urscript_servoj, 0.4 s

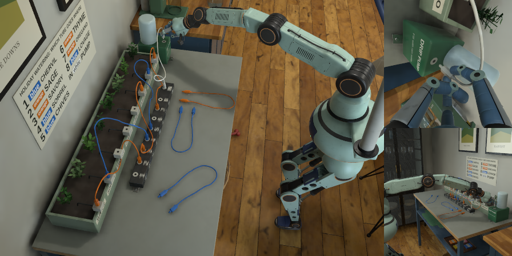R joints 24 65 35 35 24 -38, 820 -323 980, 79 -13 -60, 58 -13 80, 20, tips 0 27 103, 12 6 146, -13 5 146. Torso joints 275. Base. Camera 417 1136 2072, 11 -63 -77, -98 -18 1
servoj([0.4246, 1.1366, 0.6111, 0.6195, 0.4136, -0.6554])
rq_move(219)
set_thumb([0.000, 0.027, 0.103])
set_index([0.012, 0.006, 0.146])
set_middle([-0.013, 0.005, 0.146])
set_torso([0.275])
set_base([0.000, 0.000, 0.0000])

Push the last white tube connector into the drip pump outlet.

servoj([0.4280, 1.1518, 0.5943, 0.6317, 0.4278, -0.6547])
rq_move(246)
set_index([0.002, 0.004, 0.141])
set_middle([-0.002, 0.004, 0.141])
set_base([0.000, 0.000, 0.0001])
